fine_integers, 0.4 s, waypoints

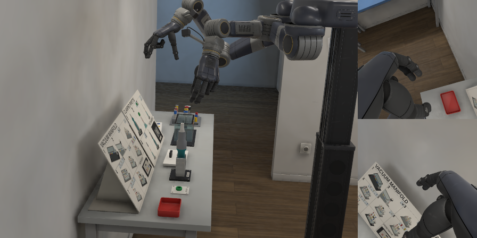R 567 -58 541, 4 11 -99, 92 39 8, 96, tips 15 -12 123, 24 105 124, 6 106 125, -10 40 66, -21 39 60. L 426 224 461, 33 -19 -93, 14 -96 24, 50, tips 15 -14 124, 24 -80 125, 6 -80 125, -10 -40 67, -21 -39 60. Base. Camera 365 1765 831, 7 -96 -28, -100 -8 3
56688,-5751,54144,-17065,-25994,-1775,9600,1508,-1230,12299,2389,10537,12436,605,10632,12533,-988,4016,6611,-2138,3934,5959,42557,22417,46054,28743,2600,4609,5036,1513,-1437,12418,2382,-7976,12513,628,-7970,12546,-974,-4018,6650,-2145,-3905,5996,0,0,0

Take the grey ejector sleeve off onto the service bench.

56686,-5730,54172,-17067,-25999,-1781,9600,1492,-1200,12307,2311,10565,12424,612,10632,12533,-992,4027,6595,-2102,3951,5983,44075,11429,41449,27622,-3409,5858,5037,1528,-1427,12397,2379,-7988,12510,620,-7956,12583,-975,-4022,6662,-2127,-3909,6020,0,9,4
